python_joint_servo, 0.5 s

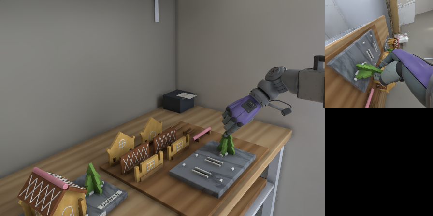R joints 28 81 64 50 -76 -137, 631 -145 101, 56 -1 -83, 5 100 2, 0, tips 15 38 122, 16 60 122, 7 33 70, -8 28 65, -17 31 56. Torso joints 695. Base. Camera 297 599 506, 59 -72 -37, -78 -63 -2
arm.servo_j([0.492, 1.421, 0.064, 0.878, -1.328, -2.398])
arm.gripper.move(0.000)
arm.move_thumb(0.015, 0.038, 0.122)
arm.move_index(0.016, 0.060, 0.122)
arm.move_middle(0.007, 0.033, 0.070)
arm.move_ring(-0.008, 0.028, 0.065)
arm.move_little(-0.017, 0.031, 0.056)
torso.move(0.695)
base.move(0.000, 0.000, 0.000)

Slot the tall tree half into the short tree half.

arm.servo_j([0.487, 1.473, 0.057, 0.866, -1.334, -2.332])
arm.gripper.move(0.008)
arm.move_thumb(0.015, 0.028, 0.122)
arm.move_index(0.015, 0.069, 0.123)
arm.move_middle(0.007, 0.034, 0.078)
arm.move_ring(-0.008, 0.029, 0.072)
arm.move_little(-0.017, 0.031, 0.063)
